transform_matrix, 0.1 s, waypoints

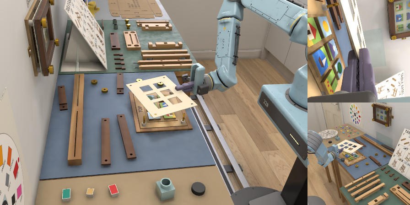R 462 -141 89, 95 32 -2, 3 0 100, 1. Base. Camera 717 724 640, -16 -81 -56, -99 15 6
matrix: -0.321 0.025 0.947 0.462 0.947 0.000 0.321 -0.141 0.008 1.000 -0.024 0.089; gripper: 0.001
base: 0.000 0.000 0.000

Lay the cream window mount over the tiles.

matrix: -0.026 0.000 1.000 0.453 1.000 -0.003 0.026 -0.150 0.003 1.000 0.000 0.059; gripper: 0.000
base: 0.000 -0.001 0.000
